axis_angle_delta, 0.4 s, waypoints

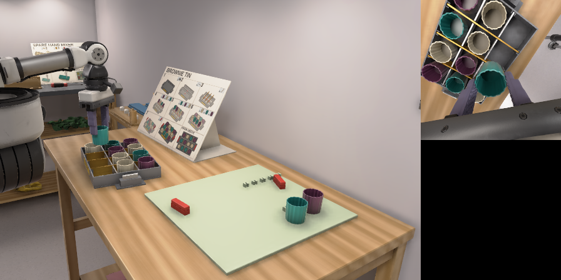R 519 412 137, 0 -1 -100, -79 -62 0, 48. Base. Camera 218 -647 467, 53 79 -32, 84 -55 3

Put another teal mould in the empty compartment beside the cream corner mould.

position: -0.9 3.4 -2.5; rotation: 0.98 0.17 -0.11 0.8; gripper: 4.2
